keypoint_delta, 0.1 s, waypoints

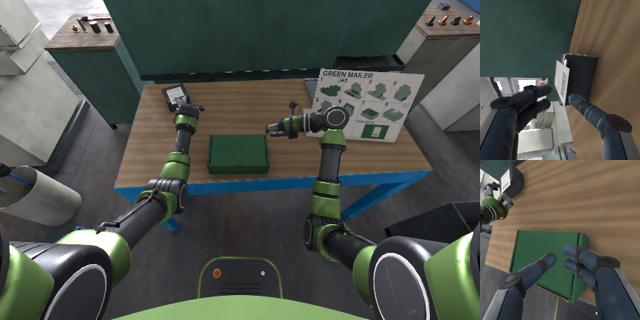R 120 598 502, -50 76 40, 86 44 24, 8, tips 0 -13 146, 12 12 147, -12 11 147. L -288 674 741, -43 22 88, 9 98 -19, 24, tips 0 21 145, 12 -20 146, -12 -20 146. Base. Head 0 58. Camera 1590, 0 85 53, 100 0 0

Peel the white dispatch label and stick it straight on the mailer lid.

R500499500504503500496499498t500500500i500500500m500500500 L486523525499486504501494500t500498500i500502500m500502500 B500501500 E495503
